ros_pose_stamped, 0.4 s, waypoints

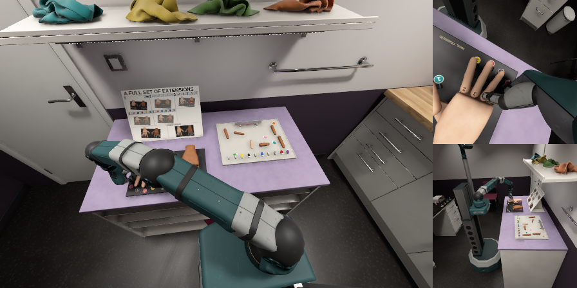R 461 518 53, 57 -19 -80, -76 25 -60, 0, tips 53 34 120, 21 49 122, 6 40 64. Base. Head -9 52. Camera 12 161 782, 61 -9 -78, -15 -99 0
pose: {position: {x: 0.4611, y: 0.5175, z: 0.0533}, orientation: {x: -0.558, y: 0.767, z: -0.257, w: 0.186}}
gripper: {position: 0.0000}
thumb: {thumb_x: 0.0531, thumb_y: 0.0342, thumb_z: 0.1205}
index: {index_x: 0.0214, index_y: 0.0492, index_z: 0.1215}
middle: {middle_x: 0.0059, middle_y: 0.0400, middle_z: 0.0638}
base: {forward: 0.0000, left: 0.0000, turn_left: 0.000}
head: {pan: -0.151, tilt: 0.902}

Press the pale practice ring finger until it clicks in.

pose: {position: {x: 0.4642, y: 0.5159, z: 0.0380}, orientation: {x: -0.558, y: 0.767, z: -0.257, w: 0.187}}
thumb: {thumb_x: 0.0519, thumb_y: 0.0472, thumb_z: 0.1174}
index: {index_x: 0.0206, index_y: 0.0484, index_z: 0.1216}
middle: {middle_x: 0.0058, middle_y: 0.0402, middle_z: 0.0641}
head: {pan: -0.148, tilt: 0.901}
